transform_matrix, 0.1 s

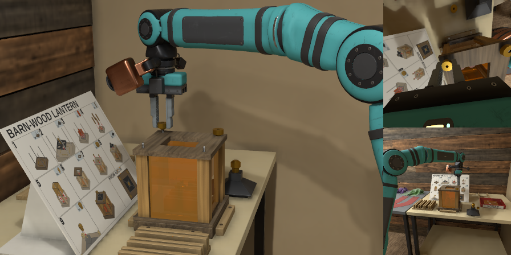R 751 -279 212, 0 0 -100, -99 -14 0, 23. Camera 160 847 518, 40 -88 -24, -91 -41 -2
matrix: 0.144 -0.990 0.004 0.751 -0.990 -0.144 0.001 -0.279 -0.001 -0.004 -1.000 0.212; gripper: 0.023

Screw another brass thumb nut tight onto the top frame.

matrix: -0.056 -0.998 0.004 0.751 -0.998 0.056 -0.007 -0.279 0.007 -0.004 -1.000 0.207; gripper: 0.013
